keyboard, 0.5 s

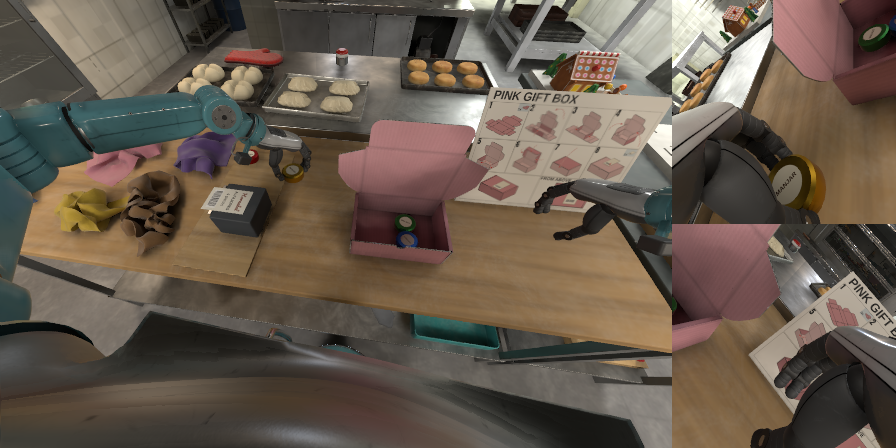R 430 369 251, -1 100 9, -15 -9 98, 44, tips 15 17 124, 21 76 125, 4 76 125. L -113 417 444, 3 100 3, -86 4 -51, 51, tips 15 -12 124, 21 -78 125, 4 -78 126. Base. Camera 542, 0 83 55, 100 0 0

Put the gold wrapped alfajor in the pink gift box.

L> d74 f2 s76 e14 x15
